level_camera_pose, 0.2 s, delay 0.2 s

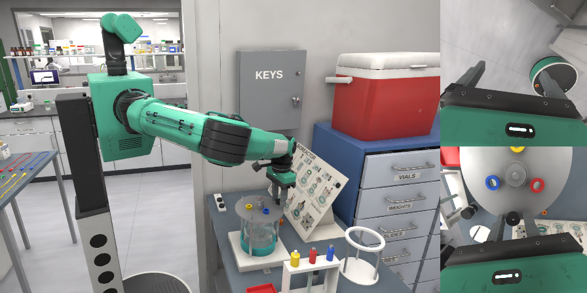R 201 526 855, 0 100 -1, -40 1 92, 37. L -284 605 1827, 0 100 0, 44 0 -90, 110. Base. Camera 736, -1 35 94, 100 2 0
R550631464500600499460501592037 L429651707500600500544500410110 B500500500

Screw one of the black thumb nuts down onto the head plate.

R551632464
